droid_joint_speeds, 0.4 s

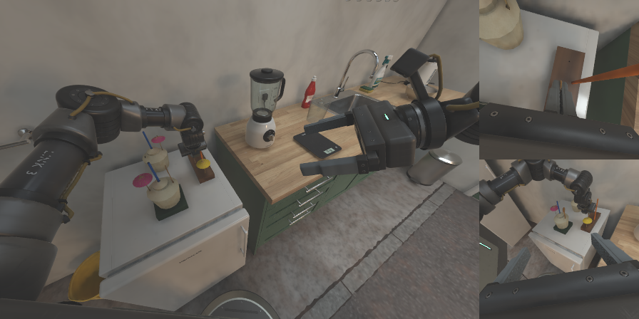R joints 119 60 -80 144 -38 13 -54, 368 -109 453, 23 84 -50, 97 -26 0, 110. L joints 98 19 -119 78 -66 -19 3, 691 270 118, 44 28 -85, 55 -84 0, 2. Torso joints 791. Camera 132 5 640, 71 5 -70, 7 -100 0

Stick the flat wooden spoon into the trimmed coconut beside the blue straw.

[0.00, 0.00, 0.00, 0.00, 0.00, 0.00, 0.00, 0.00, 0.05, 0.01, 0.02, 0.03, -0.05, 0.03, 0.01, 1.00, 0.000]
